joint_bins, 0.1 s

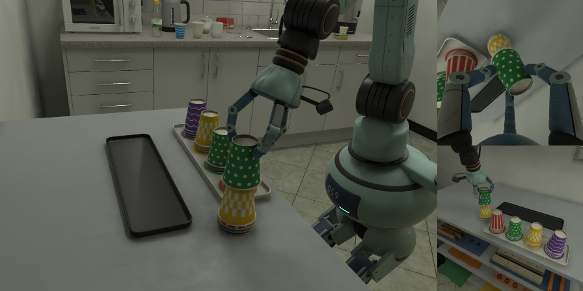R joints -21 -1 110 -11 37 12, 457 159 1023, 40 10 -91, 88 24 41, 57, tips 0 -35 146, 33 18 146, -32 17 146. Torso joints 181. Base. Camera 756 667 1306, -37 -82 -44, -92 38 7

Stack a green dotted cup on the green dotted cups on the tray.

134 122 128 130 134 128 95 128 128 128 128 128 128 128 128 128 128 128 128 128
